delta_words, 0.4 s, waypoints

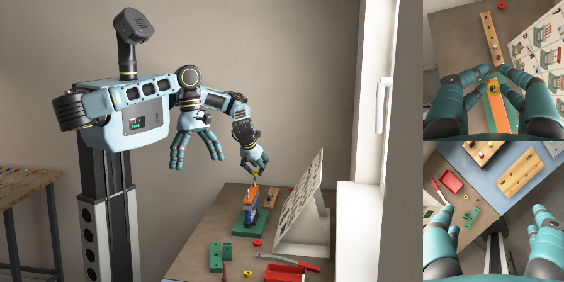R -46 389 1239, 9 98 -15, -84 0 -54, 112, tips 19 -66 131, 19 66 131, -19 66 131, -19 -66 131. L 166 600 1789, 27 84 46, 86 0 -50, 13, tips 19 15 131, 19 -15 131, -19 -18 132, -19 18 132. Base. Camera 1581, 0 26 96, 100 2 0

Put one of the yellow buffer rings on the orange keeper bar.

R right 0t500500500i500500500m500500500r500500500 L left 4 down 12 near 1 tipaway 0 open 1t500500500i500500500m500509496r500490496 B500500500
